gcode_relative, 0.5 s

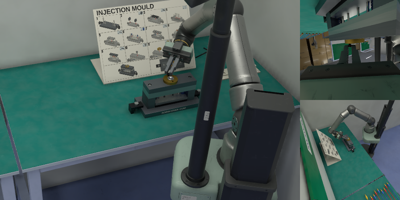R 390 275 139, -91 25 -34, -26 -96 0, 8. Base. Camera -1151 245 1173, 79 5 -61, 11 -99 7

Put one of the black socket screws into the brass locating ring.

G91 G1 X0.1 Y-0.1 Z-0.9 A0.1 B-0.2 C0.1 S23.3
